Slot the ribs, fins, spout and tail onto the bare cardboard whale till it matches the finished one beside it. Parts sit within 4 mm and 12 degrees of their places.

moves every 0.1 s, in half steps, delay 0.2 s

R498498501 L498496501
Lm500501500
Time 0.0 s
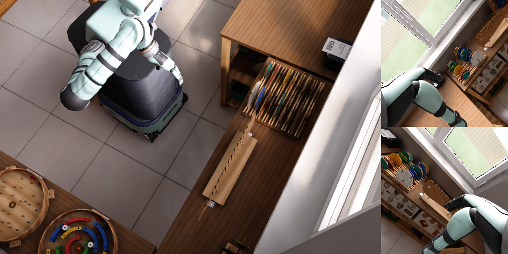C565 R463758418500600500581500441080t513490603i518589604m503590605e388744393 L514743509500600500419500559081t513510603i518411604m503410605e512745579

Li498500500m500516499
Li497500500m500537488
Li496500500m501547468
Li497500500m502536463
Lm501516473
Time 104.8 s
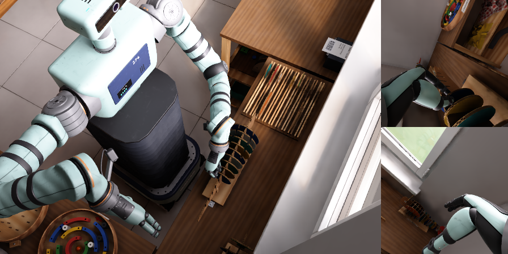C565 R456704290500600500582500443080t513490603i518589604m503590605e370690299 L502801345528595484553499585000t513470605i514453606m505463558e503785439

L517434518m500501503
L541456539498492501500i500499500m500500503e522490522
L565484557497482499500e515504549
L575500565497474499500e512510560
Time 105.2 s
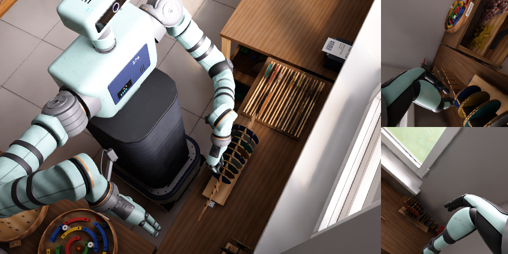C565 R456704290500600500582500443080t513490603i518589604m503590605e370690299 L507791349529594484551499586004t513473605i513448606m505464561e508781440

L575506565497468499500e504512560
L574508564497464499500e498512557
L573506562497462499500e496510553
L573508562497462499500e495510551
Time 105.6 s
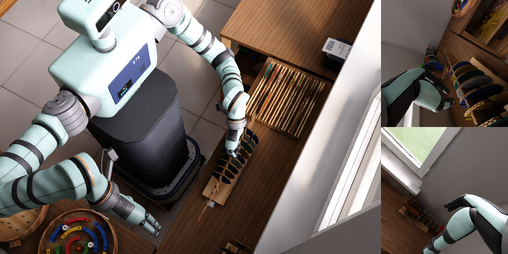C565 R457703290500600500582500443080t513490603i518589604m503590605e370690299 L523792364532594488530502595005t513473605i513448606m505463562e509784454

L573508562496462498500e493508548
L573510562496462498500e491506544
L574512564497464499500e488506539
L574514564496464500500
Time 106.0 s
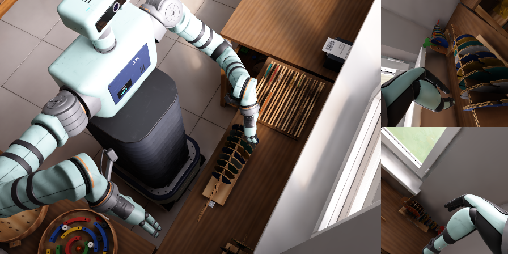C565 R456703290500600500582500443080t513490603i518589604m503590605e370690299 L539795377535594496502504600005t513473605i513448606m505463562e507785465

L573516562496462498500
L573516562496462498500
L573514562497464499500
L574514561497464499500
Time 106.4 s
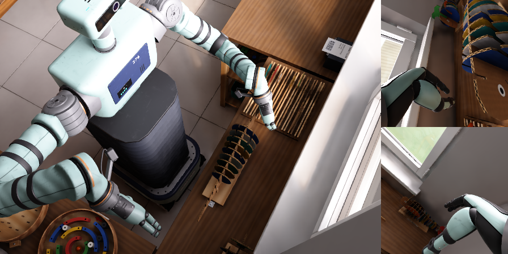C565 R456704290500600500582500443080t513490603i518589604m503590605e370690299 L555798391535594502474507596005t513473605i513448606m505463562e504786472

L574516561496462498500
L573516562496462498500
L573514562497462499500
L573514562497462499500
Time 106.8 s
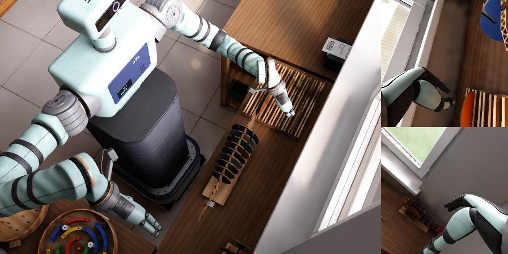C565 R457704290500600500582500443080t513490603i518589604m503590605e370690299 L572802405533594509448510585005t513473605i513448606m505463562e504786476

L572514560497464499500
L574514561496464498500
L574514561496464498500
L571516559497468499500
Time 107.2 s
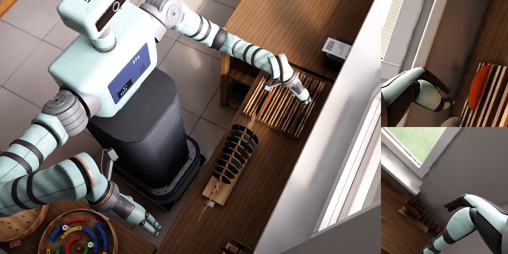C565 R457703290500600500582500443080t513490603i518589604m503590605e370690299 L588806419530594516427512567005t513473605i513448606m505463562e506785476

L566516554497474499500
L554516545499486498500
L537518532
L519510517
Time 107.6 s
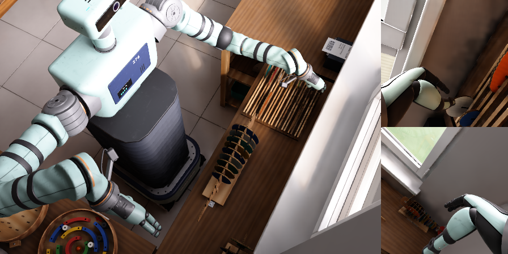C565 R457703290500600500582500443080t513490603i518589604m503590605e370690299 L602811431526594519416513552005t513473605i513448606m505463562e510781475

hold
hold
hold
hold
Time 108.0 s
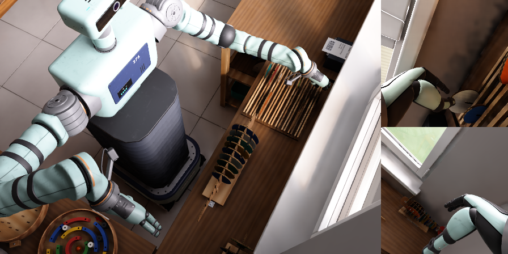C565 R457703290500600500582500443080t513490603i518589604m503590605e370690299 L605812433527594520416513552005t513473605i513448606m505463562e511780475

hold
L497498499
hold
hold
L497496499
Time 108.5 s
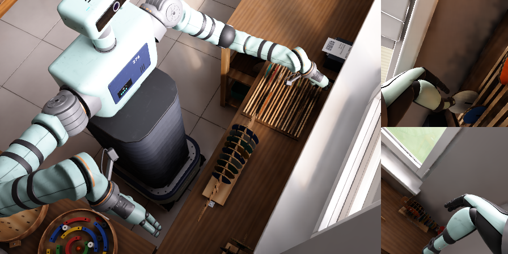C565 R457703290500600500582500443080t513490603i518589604m503590605e370690299 L605812433527594520416513552005t513473605i513448606m505463562e511780475

hold
hold
L497506499t500495500i501506500
L499514498
L500514500t500495500i501507500
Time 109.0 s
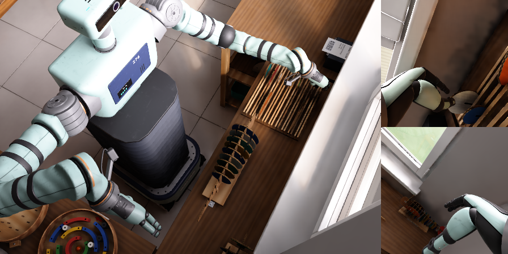C565 R457703290500600500582500443080t513490603i518589604m503590605e370690299 L605812433527594520416513552005t513473605i513448606m505463562e511780475

L501510502t500495500i500506499
Lt500495500
L499496503t500497498i500505498
L498482501t501496498i501505498m500500498
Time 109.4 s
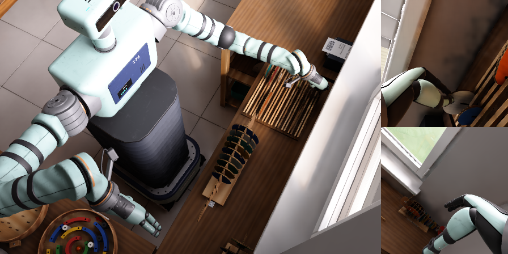C565 R457703290500600500582500443080t513490603i518589604m503590605e370690299 L605816433527594520416513552000t513468605i514454606m505463562e511781474

L498466501
L496444500m500500497
L489428497t500496499
L464428486
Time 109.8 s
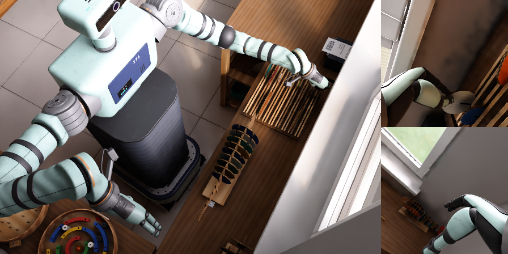C565 R457703290500600500582500443080t513490603i518589604m503590605e370690299 L605811433527594520416513552000t513468605i514455605m505463560e512780475

L438438473500502500500
L419454464500512500500
L411464457499524498500
L410468455497530499500
